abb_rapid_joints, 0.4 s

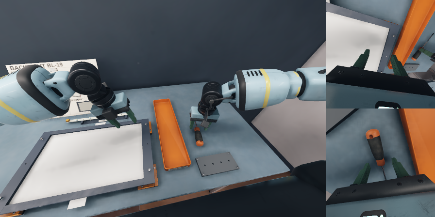R joints 131 47 -123 111 -87 67 76, 466 -245 44, 1 0 -100, 26 97 1, 62. L joints 112 35 -82 106 95 -83 71, 475 84 147, 0 -27 -96, 1 -96 27, 61. Torso joints 430. Base. Head -10 45. Camera 182 -14 493, 70 -13 -70, -18 -98 0
T_ROB_R: MoveAbsJ [130.8,46.9,-122.7,111.3,-87.0,66.7,75.8], vmax, fine, tool0;
T_ROB_R: g_MoveTo 61.9;
T_ROB_L: MoveAbsJ [112.0,34.9,-81.7,106.0,95.3,-82.7,71.4], vmax, fine, tool0;
T_ROB_L: g_MoveTo 61.0;
Set_torso [430.3];
Set_base [0.0,0.0,0.0];
Set_head [-10.2,44.7];

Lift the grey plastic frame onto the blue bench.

T_ROB_R: MoveAbsJ [138.6,58.7,-123.3,111.9,-83.0,73.8,54.9], vmax, fine, tool0;
T_ROB_L: MoveAbsJ [112.8,26.6,-89.4,106.3,88.6,-89.8,80.1], vmax, fine, tool0;
Set_base [0.0,-0.1,0.0];
